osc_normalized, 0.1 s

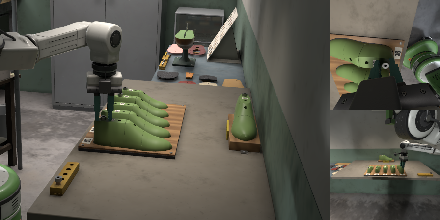R 609 237 95, -2 1 -100, -40 -92 0, 24. Base. Camera 1854 -397 566, -79 53 -31, 55 84 5

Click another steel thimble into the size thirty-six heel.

[0.000, -0.002, 0.028, 0.000, 0.000, 0.000, 0.35, 0.000, 0.000, 0.000]
